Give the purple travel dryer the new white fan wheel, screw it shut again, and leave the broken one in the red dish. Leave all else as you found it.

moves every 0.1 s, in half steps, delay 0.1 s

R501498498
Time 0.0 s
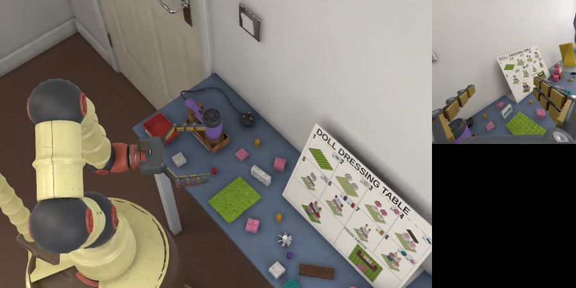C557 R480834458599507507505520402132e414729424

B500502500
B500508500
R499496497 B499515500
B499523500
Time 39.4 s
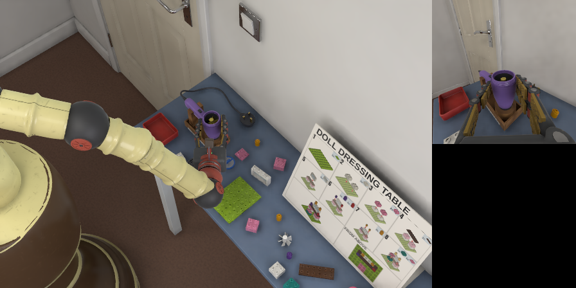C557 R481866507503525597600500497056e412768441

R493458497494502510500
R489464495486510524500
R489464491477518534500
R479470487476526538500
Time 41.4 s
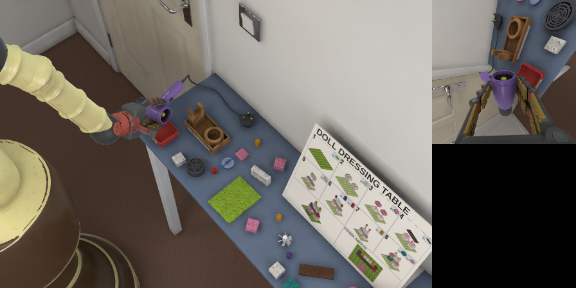C557 R438863517540566564461575447056e368723457

R468516550540538534500
R478520536543530531500
R488522523542524528500
R493522512539514525500
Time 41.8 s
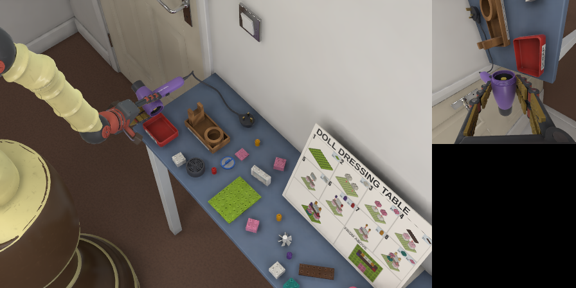C557 R433867525543557570436574479056e371728461

R496522505537506520500
R496520500534502518500
R497518497532502518500
R500514496532500516500
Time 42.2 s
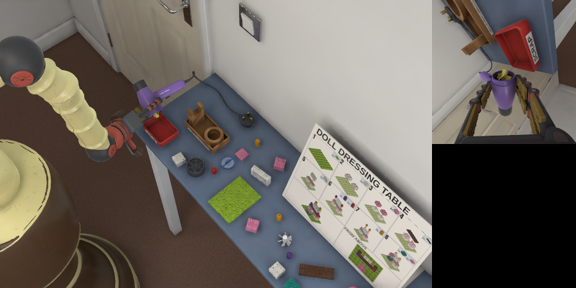C557 R433873526538542582423564503056e386741462

R500512494532500516500
R500508494532500518500
R500504494530500517500
R499502493526500515500
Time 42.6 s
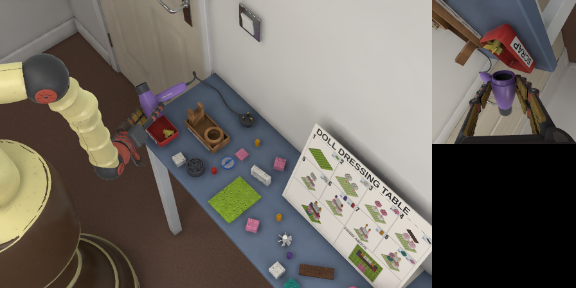C557 R433875525534529589417553515056e394751460

R499500493521500511500
R497498497513500505500
hold
hold
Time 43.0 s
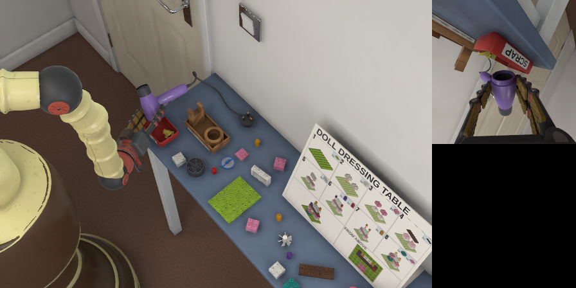C557 R434876524533520592413545521056e400759457

hold
R497494501493500495500e483488504
R497490503483500489500
R493486506471500481500
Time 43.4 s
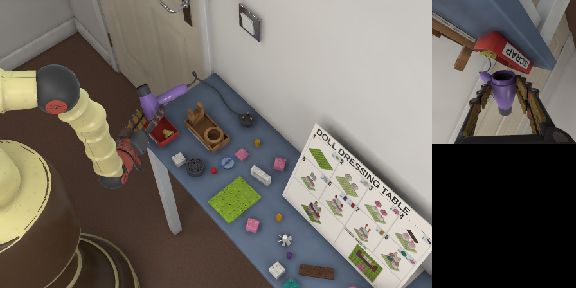C557 R434876525534523591414548520056e398758458

R494484508462500478500
R494478508456500475500
R495472507456498475500
R494466504456496475500
